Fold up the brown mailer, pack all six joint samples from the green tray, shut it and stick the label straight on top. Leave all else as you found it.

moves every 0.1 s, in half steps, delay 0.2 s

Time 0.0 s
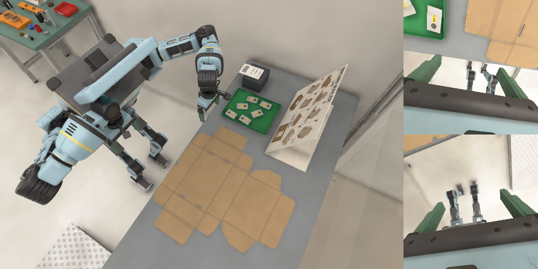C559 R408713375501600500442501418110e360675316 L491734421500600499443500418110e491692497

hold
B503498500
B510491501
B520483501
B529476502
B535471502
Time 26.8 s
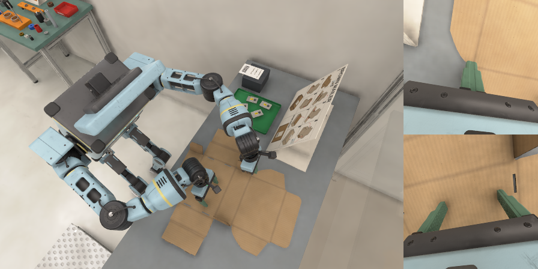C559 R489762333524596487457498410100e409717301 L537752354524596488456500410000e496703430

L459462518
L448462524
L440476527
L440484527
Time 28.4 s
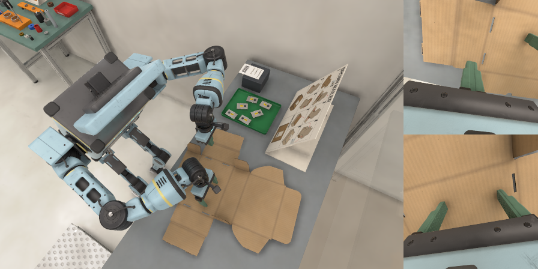C559 R489763333524596487457498410100e409717301 L490746386514599493455500411000e500695463

L411526541505508506500e500500503
L415526533504508505500e501502492
L433522500504508505500e503502463
L452518469e501502437
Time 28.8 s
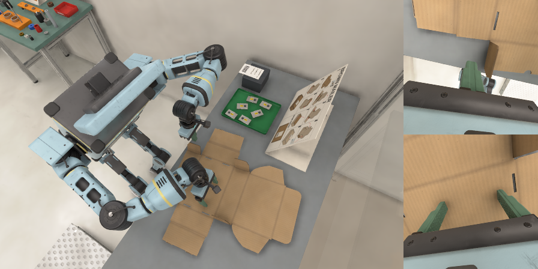C559 R489763333524596487457498410100e409717301 L470751395510599495450501414000e500696466

L476510468
hold
L503502498
hold
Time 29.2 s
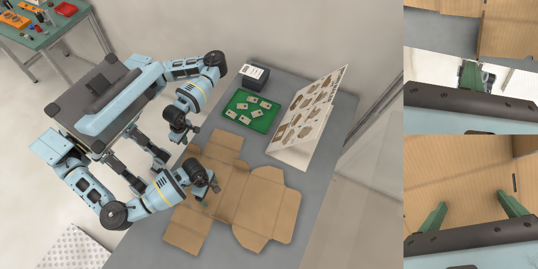C559 R489763333524596487457498410100e409717301 L461754392508600496447501415000e500696457

hold
hold
L505502496
hold
L506502498
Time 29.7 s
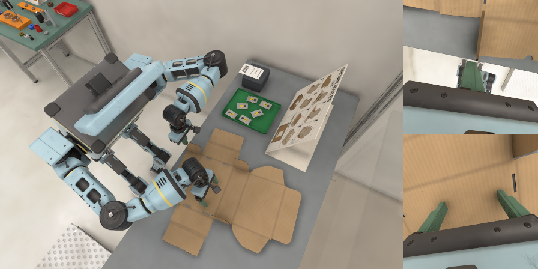C559 R489763333524596487457498410100e409717301 L461754392508600496447501415000e500696457

hold
hold
hold
L506498488500496500500
L512494479500494500500
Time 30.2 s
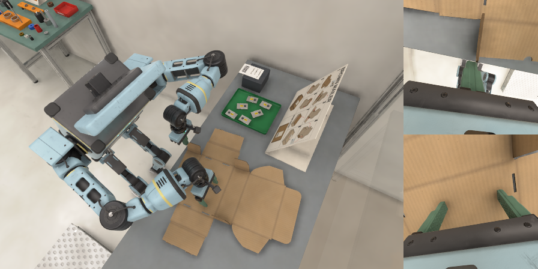C559 R489763333524596487457498410100e409717301 L462754391508600496448501415000e500696457

L517482480500496500500
L525470484
L541462482
L555460477
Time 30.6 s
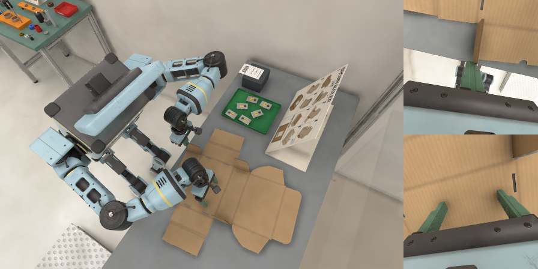C559 R489762333524596487457498410100e409717301 L463752389508600497450501413000e500695455

R500528500506500501500 L565466470
L571478465e499492498
L577496466e499496496
L577512466
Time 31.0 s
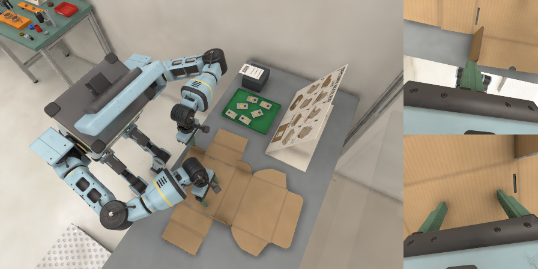C559 R489762333524596486456498410099e409717301 L472743385508600497450501414000e500693456

L572532469
L564548472
L538546484
L515540496
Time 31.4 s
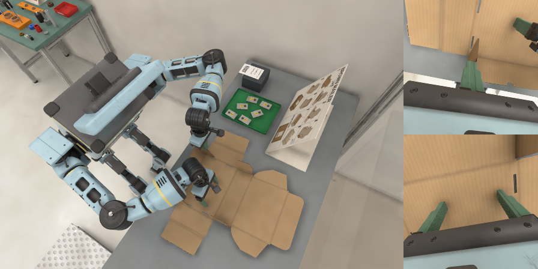C559 R489762333524596486456498410099e409717301 L487742378508600495450500413000e500693455

hold
hold
L513500510499496496500
L523470521496494491500
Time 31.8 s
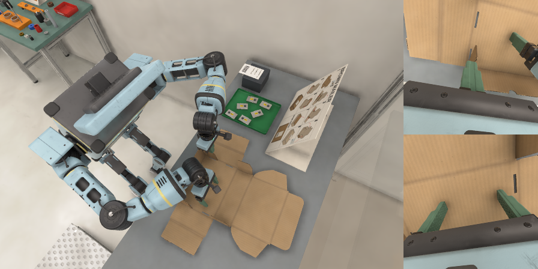C559 R489762333524596486456498410099e409717301 L492743375509599494450500413000e500694453

L511464539496496491500
L483478555e497484552
L453502557501504502500e496492545
L433518550504508505500e498502531
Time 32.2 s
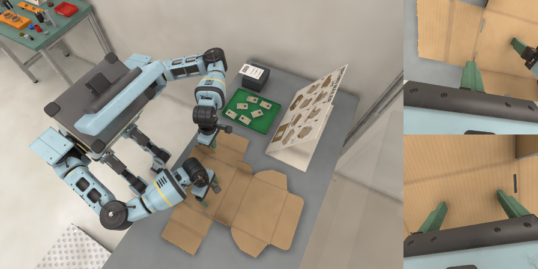C559 R489762333524596486456498410099e409717301 L494738380514599492453500412000e500693459

L422526543506510508500e500504520
L423526534507510510500
L437526502505508506500
L453524470504506505500
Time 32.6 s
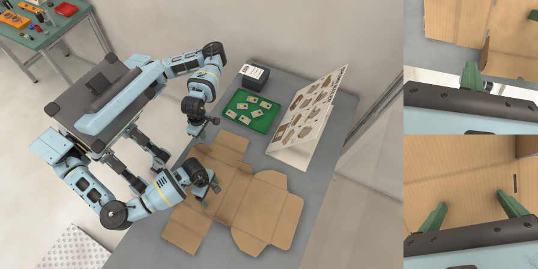C559 R489762333524596486456498410099e409717301 L481741391511599493448500414000e499692467

L476516471
L493506488
hold
hold
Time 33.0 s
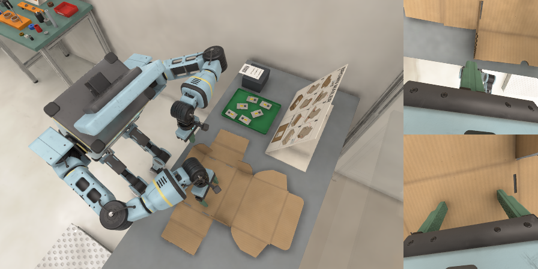C559 R489762333524596486456498410099e409717301 L471745389508600496445501417000e500693460

L522504489
L539506479
L543500478
L539490479
